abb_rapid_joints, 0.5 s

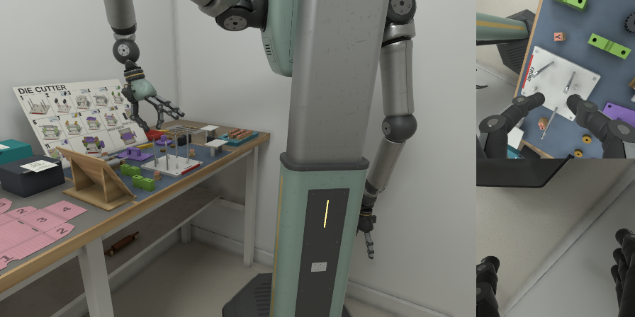R joints -17 10 -2 46 -6 -28 2, 150 -333 434, 1 -5 -100, 99 11 0, 126, tips 0 -75 145, 23 74 147, 0 74 147, -23 74 147. L joints 60 130 -93 129 -65 14 -21, 101 497 978, -10 -26 -96, 31 91 -28, 24, tips 0 22 145, 23 -103 129, 0 -20 147, -23 -102 129. Torso joints 815. Base. Camera -861 334 1207, 93 -12 -34, -12 -99 2
T_ROB_R: MoveAbsJ [-16.7,9.7,-2.3,45.8,-6.5,-28.3,2.0], vmax, fine, tool0;
T_ROB_R: g_MoveTo 126.1;
T_ROB_R: Set_thumb [0.0,-75.4,145.1];
T_ROB_R: Set_index [23.0,73.7,146.7];
T_ROB_R: Set_middle [0.0,73.7,146.7];
T_ROB_R: Set_ring [-23.0,73.7,146.7];
T_ROB_L: MoveAbsJ [60.3,130.1,-92.7,128.9,-64.6,14.1,-21.4], vmax, fine, tool0;
T_ROB_L: g_MoveTo 24.4;
T_ROB_L: Set_thumb [0.0,22.0,145.2];
T_ROB_L: Set_index [23.0,-102.8,129.0];
T_ROB_L: Set_middle [0.0,-20.0,147.1];
T_ROB_L: Set_ring [-23.0,-102.1,129.2];
Set_torso [815.3];
Set_base [0.0,0.0,0.0];

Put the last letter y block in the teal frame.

T_ROB_R: MoveAbsJ [-16.6,9.7,-2.3,45.8,-6.4,-28.3,2.0], vmax, fine, tool0;
T_ROB_R: Set_thumb [0.0,-75.3,145.1];
T_ROB_R: Set_index [23.0,73.6,146.8];
T_ROB_R: Set_middle [0.0,73.6,146.8];
T_ROB_R: Set_ring [-23.0,73.6,146.8];
T_ROB_L: MoveAbsJ [65.5,133.8,-116.3,125.7,-50.7,3.1,-27.9], vmax, fine, tool0;
T_ROB_L: g_MoveTo 24.5;
T_ROB_L: Set_thumb [0.0,22.2,145.1];
T_ROB_L: Set_index [23.0,-102.8,128.9];
T_ROB_L: Set_middle [0.0,-20.2,147.0];
T_ROB_L: Set_ring [-23.0,-101.3,129.9];
Set_base [0.1,0.1,0.0];
